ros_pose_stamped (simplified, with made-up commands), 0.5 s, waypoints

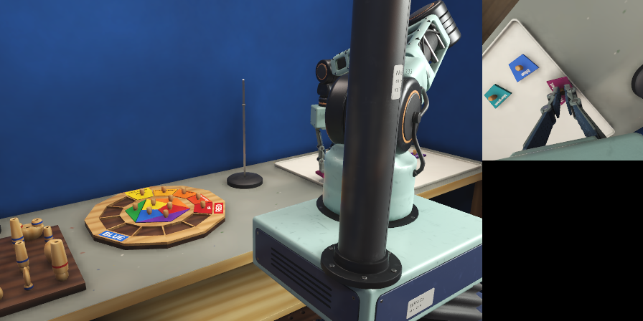R 499 -375 60, 0 1 -100, 44 90 1, 11. Base. Camera -356 468 448, 81 -51 -30, -54 -84 -2
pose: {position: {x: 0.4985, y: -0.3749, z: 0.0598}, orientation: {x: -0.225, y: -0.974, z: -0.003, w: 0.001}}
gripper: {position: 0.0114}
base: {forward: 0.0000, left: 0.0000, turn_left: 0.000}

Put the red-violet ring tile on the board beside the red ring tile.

pose: {position: {x: 0.4917, y: -0.2467, z: 0.0916}, orientation: {x: -0.331, y: -0.944, z: -0.003, w: 0.003}}
gripper: {position: 0.0000}
